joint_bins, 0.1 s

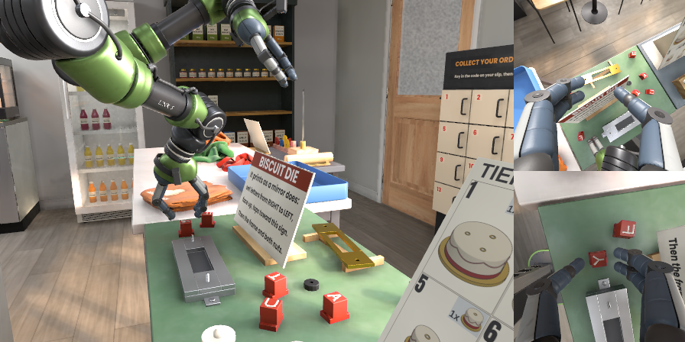R joints -57 17 55 37 -83 37, 278 238 59, 8 33 -94, 99 8 11, 41, tips 0 -30 145, 12 29 147, -12 29 147. L joints 9 -3 125 54 -108 70, 494 159 352, 52 -22 -83, -39 -92 0, 42, tips 0 30 146, 12 -29 147, -12 -29 147. Torso joints 803. Base. Camera 344 -605 328, 12 97 -21, 99 -12 -2

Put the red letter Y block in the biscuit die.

128 129 126 128 129 127 85 128 128 128 128 128 128 128 128 128 128 128 128 128 128 128 86 128 128 128 128 128 128 128 128 128 128 128 128 128
